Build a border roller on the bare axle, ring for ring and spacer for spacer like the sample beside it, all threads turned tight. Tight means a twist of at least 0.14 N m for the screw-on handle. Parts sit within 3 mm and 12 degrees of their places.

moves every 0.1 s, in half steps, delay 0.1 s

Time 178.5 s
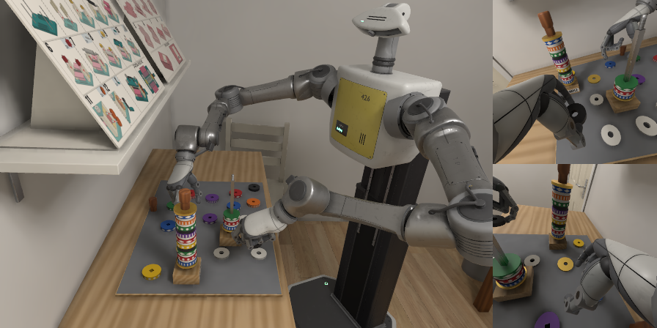C526 R464647479532594486451504413041t513511630i516591631m507547580r489544571e490588591 L510640437498594534599496517027t515480622i517422623m507452568r489454560e603574368

L459412559500524500500t500491499
L459414559500524500500t500491499e427436520
L461416558500524500500t500491498e431434521
Re498502495 L464420557500524500500t500491498e436440526
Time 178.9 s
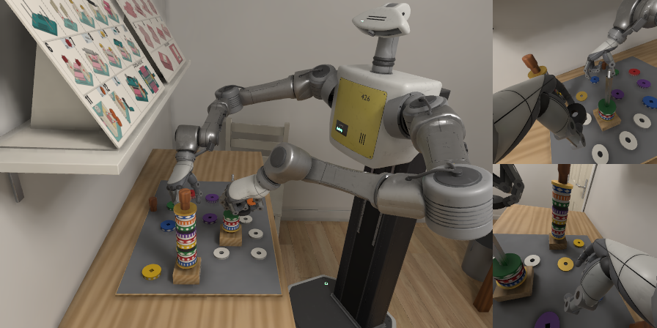C526 R464647479532594486451504413041t513511630i516591631m507547580r489544571e490587591 L502622449504594534600495500027t515480622i517422623m507452568r489454560e589561372

L469434550500520500500t500491498e444454527
L474444541500516500500t500491499e453460524
L484462528500510500500t500491499
L491476518501506503500t500491499
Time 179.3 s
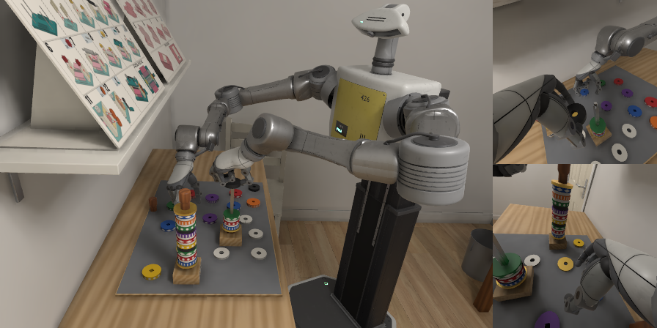C526 R464647479532594486451504413041t513511630i516591631m507547580r489544571e489587591 L495609458509594533599495486027t515480622i517422623m507452568r489454560e580552376

L497490507t500491498
Lt500491498
L502498501500500500500t500491498
Lt500491499
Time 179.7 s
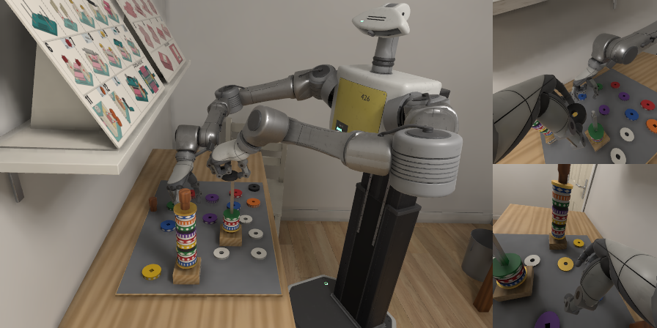C526 R464647479532594486451504413041t513511630i516591631m507547580r489544571e489587591 L494607460509594533599496484027t515480622i517422623m507452568r489454560e579552377

Lt500491499
L503498503t500491499
L507500516t500491498
L511500531499500502500t500491498
L512500539500500504500t500491498
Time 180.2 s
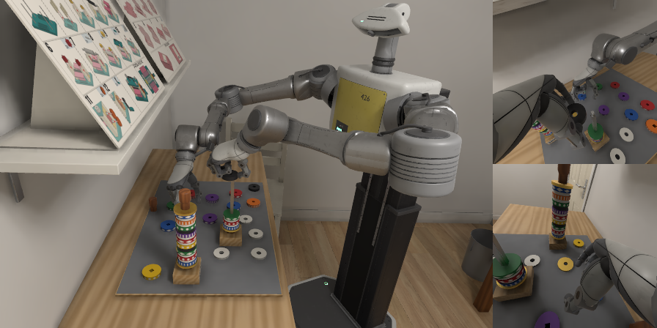C526 R464647479532594486451504413041t513511630i516591631m507547580r489544571e489587591 L495607462509594533599496484027t515480622i517422623m507452568r489454560e578553377

L512500539t500491499
L509502530t500491499
L507504520499500502500t500491499
L505510509t500491498
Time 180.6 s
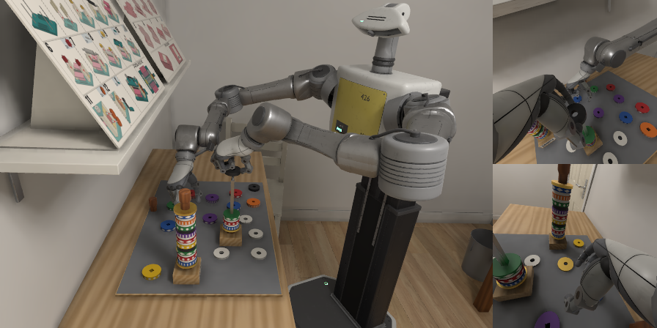C526 R464647479532594486451504413041t513511630i516591631m507547580r489544571e489587591 L496608469507594533599498484027t515480622i517422623m507452568r489454560e575556379

L503516503t500491498
L502520501t500491498
L502520501t500491499
L503520499t500491499
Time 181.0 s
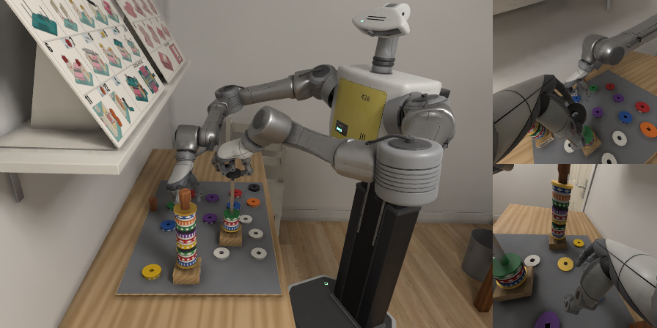C526 R464647479532594486451504413041t513511630i516591631m507547580r489544571e489587591 L497612469507594533599498484027t515480622i517422623m507452568r489454560e575559379

L503520499t500491499
L504524502t500491498
L504530502t500491498
L502542501t500491498
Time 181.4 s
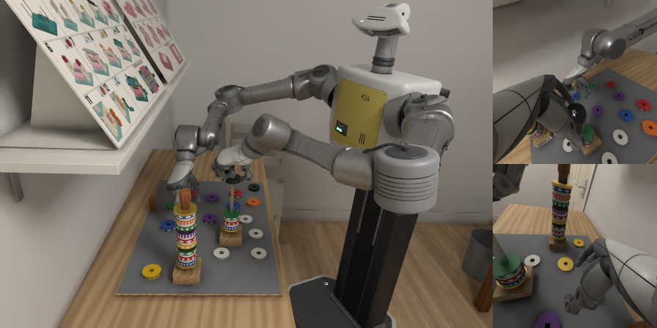C526 R464647479532594486451504413041t513511630i516591631m507547580r489544571e489587591 L497617469507594533599498485027t515480622i517422623m507452568r489454560e575563379

L502558501t500491499e498540504
L502576501t500491499e500550504
L503584499t500491499
L504578500t500491498
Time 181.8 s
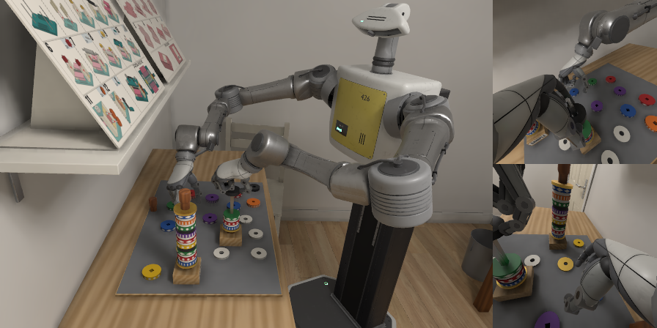C526 R464647479532594486451504413041t513511630i516591631m507547580r489544571e489587591 L496630469507594533599498484027t515480622i517422623m507452568r489454560e575574380

L504564502t500491498
L504546502t500491498
L504530502t500491499
L502514501t500491499
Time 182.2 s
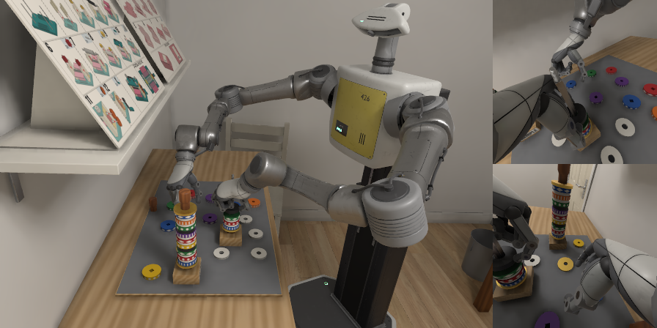C526 R464647479532594486451504413041t513511630i516591631m507547580r489544571e489587591 L497643469507594533599498484027t515480622i517422623m507452568r489454560e576582381

Lt500491499
Lt500491498
Lt500491498
R501498498 Lt500493499i501507498
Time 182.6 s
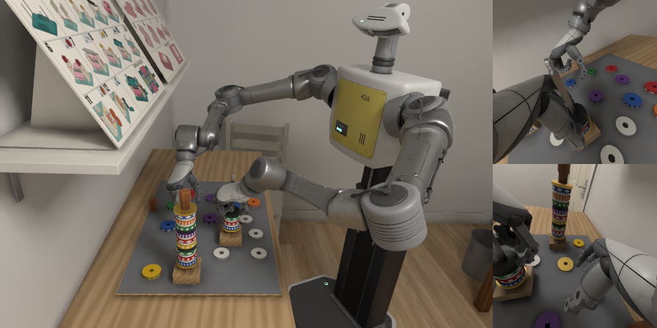C526 R464647479532594486451504413041t513511630i516591631m507547580r489544571e489587591 L497644469507594533599498484027t515480622i517422623m507452568r489454560e576583381

R496500488500502500500 Lt500498500i500503500
R491504475500506500500 L503496499t500501500i500499500
R482508454500508500500 L503494499
R474512436499510502500 L501490498t500501500
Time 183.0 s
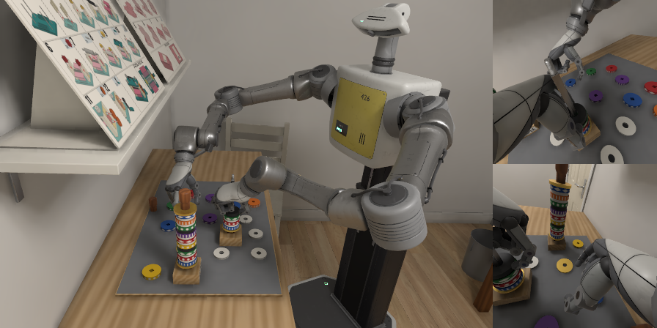C526 R462648475532593485448504414041t513511630i516591631m507547580r489544571e489589586 L497643469507594533599498485029t514481622i517421624m507452568r489454560e576583381

R466514415501512503500 L501488487i500499500
R462518402501516503500e498514389 L501486472t499503503i499497500
R461520395499516502500e503510376 L504488454t498507507i499491505m500501504r500501503
R461522395499516502500 L512492440500502500500i499491506m500501507r500502506
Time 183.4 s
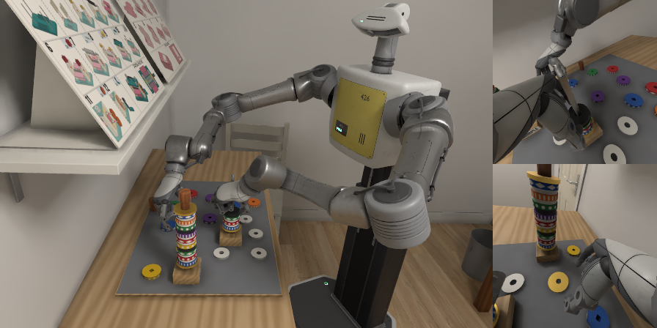C526 R454652457531594483441505419041t513511630i516591631m507547580r489544571e488592565 L496641466507594533599498485032t514483624i516419624m507452568r489454560e579579379

R464524397499516502500 L527500429501506498500t499504503i500495505m500502508r500503507
R467524400498516504500 L540510423501508498500t500502500m500500507r500502507
R472528415498514504500 L546518424499508497500t500500499m500500505e553458470
R480528433498512504500 L548520431499508497500t500498499r500500503
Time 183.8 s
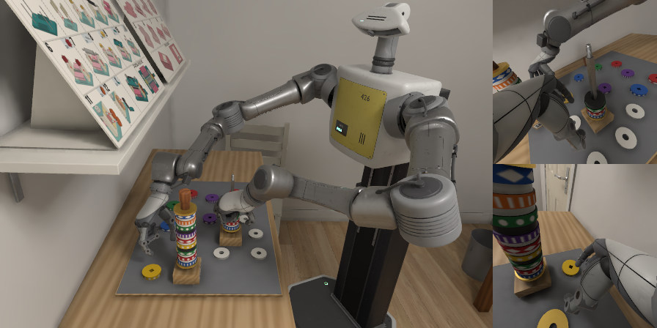C526 R447657436530593480433505426041t513511630i516591631m507547580r489544571e494593538 L502643450509594533598498481040t513489629i516412630m507453577r489457569e590572372

R488522461 L538516444499508497500m500500502
R495518481501504503500 L530512458501506498500t500499500r500500501
L519508473501504498500
R502502501499502502500 L513504484
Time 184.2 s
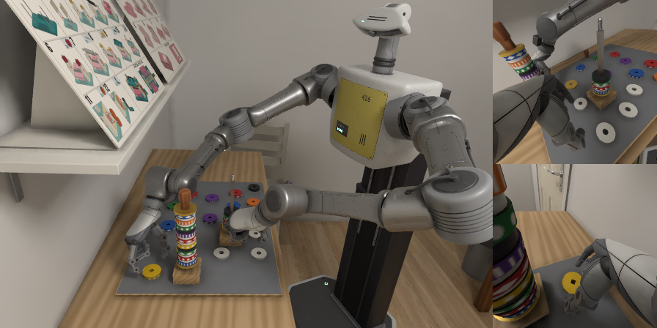C526 R444662427528594479430505429041t513511630i516591631m507547580r489544571e500593525 L510646439511594532597497476038t513487628i516412630m507453580r489457571e597566369

R502498505 L507502494
L504500500
hold
hold
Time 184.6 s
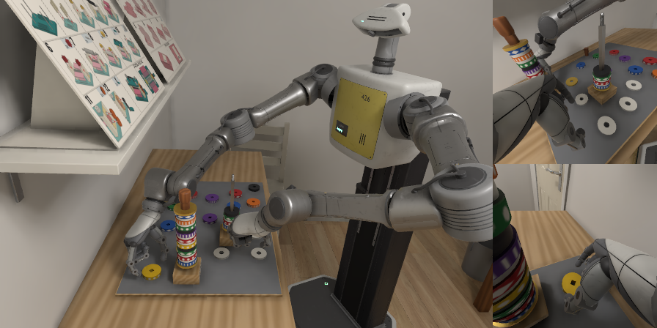C526 R443663427527594478430504429041t513511630i516591631m507547580r489544571e500594526 L511647437512594532597496475039t513487628i516412630m507453580r489457571e598566369

hold
hold
R506496507 L500498504
R508494507 L500498506
hold
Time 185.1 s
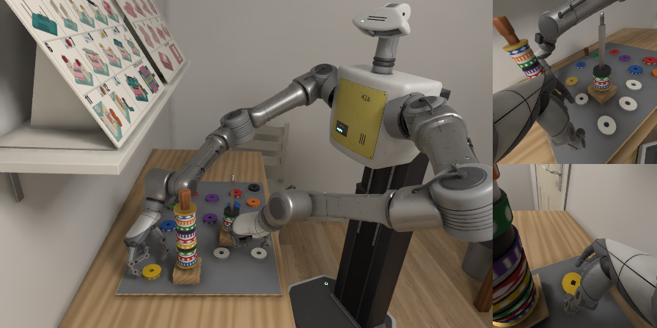C526 R444662427527594479430504429041t513511630i516591631m507547580r489544571e499594527 L511647437512594532597496475039t513487628i516412630m507453580r489457571e598566369

hold
R504496506
hold
R504502506t501503497i500497497
R502518505t501505495i500495495
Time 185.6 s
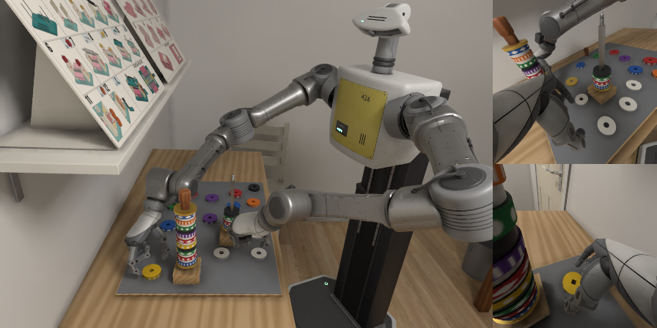C526 R444663428527594479430504429040t513512629i516590631m507547580r489544571e499594527 L511647437512594532597496475039t513487628i516412630m507453580r489457571e598566369

R502530505i500495495
R505528504t501504496i500495495
R505518504501500503500t501503497i500495497
R505508504i500496498
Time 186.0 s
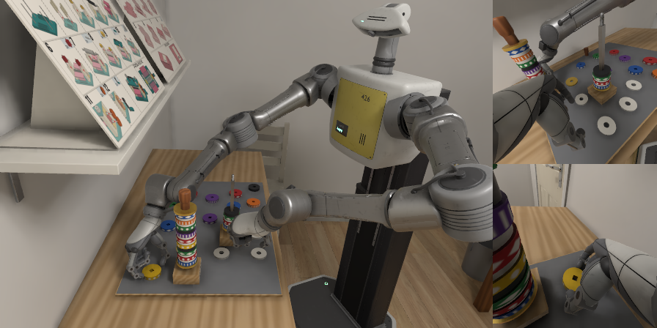C526 R444669427527594479430504429031t514518624i516583624m507547580r489544571e503596522 L511647437512594532597496475039t513487628i516412630m507453580r489457571e598566369

R504502506t500501501i500499500
Rt499503504i500497500m500500499r500500499
Rt500507503i501493499m500500496r500500497
R506498507t500510501i501491498
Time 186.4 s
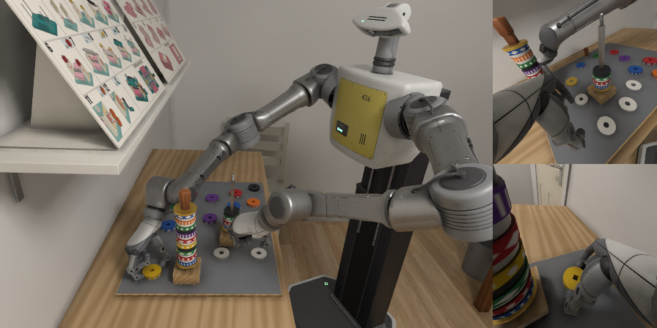C526 R443669428527594479430504429030t514517626i516581624m507547579r489544570e504596521 L511647437512594532597496475039t513487628i516412630m507453580r489457571e598566369

Rt500510499m500500496r500500497
R504498506t501511496i502489497m500500497r500500497
R506490507t501511496m500500497r500500497
R509476510t501511496m500500497r500500497
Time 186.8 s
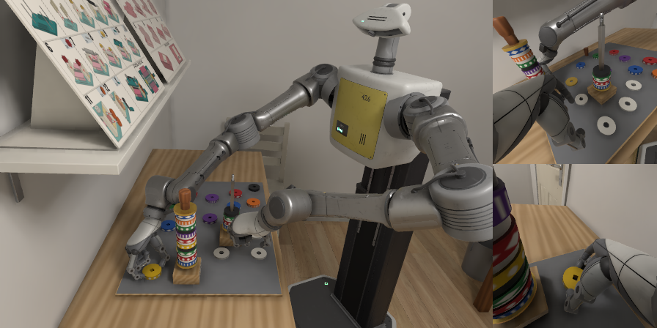C526 R444669428527594479430505429029t514519624i517581624m507547574r489544566e503596522 L511647437512594532597496475039t513487628i516412630m507453580r489457571e598566369

R516460519t500510498m500500497r500501497
R525446534498500499500t500510498m500500497r500501497e455490583
R532436548498502499500t500510498m500500497r500501497e452482597
R540426560498506499500t500510498m500501497r500501497
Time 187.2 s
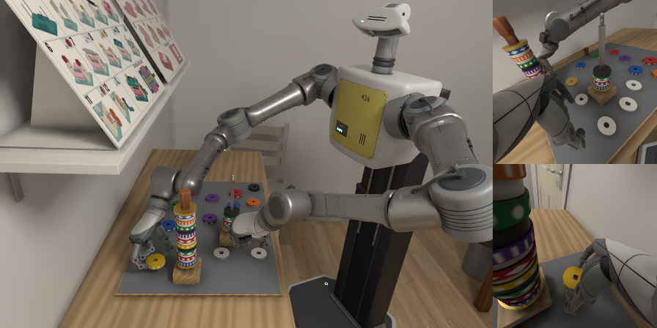C526 R447659433526594479429504430029t514519623i517581624m507547570r489545563e494594540 L510647437512594532597496475039t513487628i516412630m507453580r489457571e598566369

R544422568499512497500t500510498
R542422571499516497500t500510499r500501499
R541420573501520498500t501510499m500501499r500501499
R541422573501522498500
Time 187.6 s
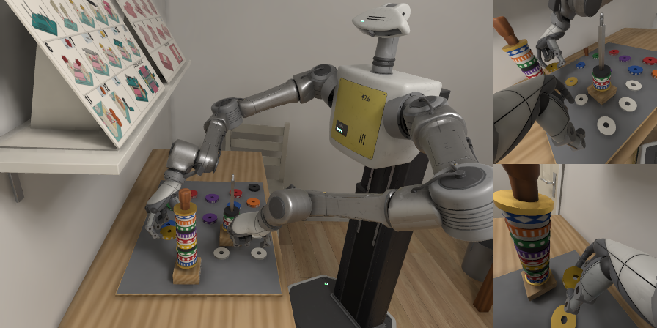C526 R456643447523594475421503438030t514518624i517581624m507548568r489546560e488592562 L511647437512594532597496475039t513487628i516412630m507453580r489457571e598566369

R541422573501524498500
R544426572502526496500
R549426572502528496500
R555426568501528498500e497474550
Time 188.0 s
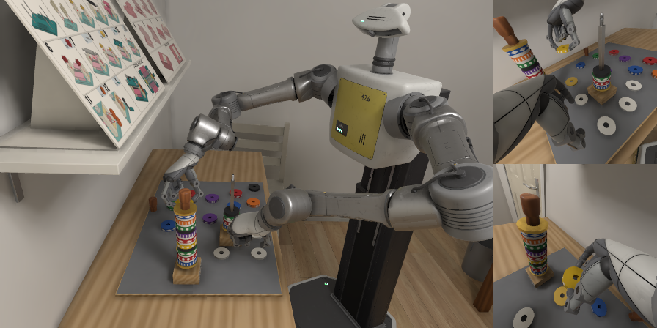C526 R465628461518594471411503455030t514518624i517581624m507549568r489546560e488589577 L511647437512594532597496475039t513487628i516412630m507453580r489457571e598566369

R560428565501530498500e497472540
R568432560501532498500e496476524
R576438553503534499500e495480507
R584448543503534499500e494484483
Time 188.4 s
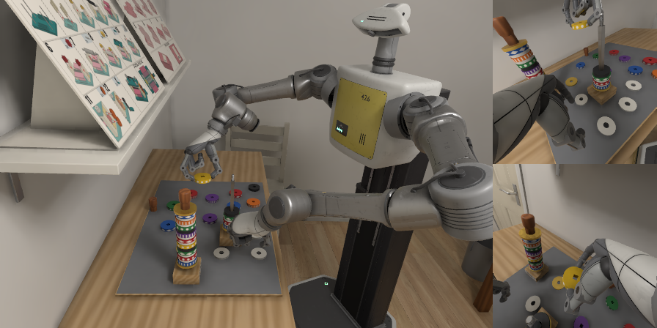C526 R478614474511594467403503476030t514518624i517581624m507549568r489546560e487584584 L511647437512594532597496475039t513487628i516412630m507453580r489457571e598566369

R585456530503530499500
R579470519503524497500
R563482510503518497500
R544490503503510499500e494488467
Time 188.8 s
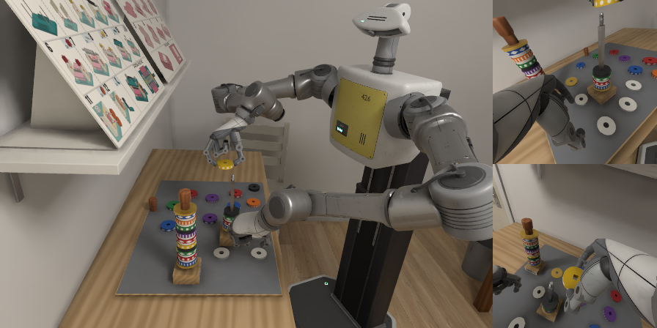C526 R493607478505594465400504495030t514518624i517581624m507549568r489546560e486584578 L511647437512594532597496475039t513487628i516412630m507453580r489457571e598566369

R528496501e493482484
Re496486494
hold
hold
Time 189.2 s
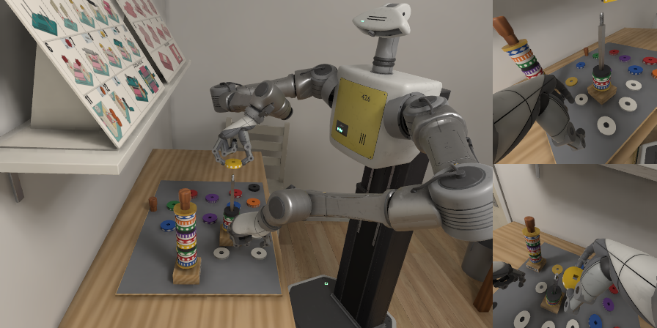C526 R496607478505594466400504496030t514518624i517581624m507549568r489546560e485581575 L511647437512594532597496475039t513487628i516412630m507453580r489457571e598566369

R501498503
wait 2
R500500500
hold
R500500500
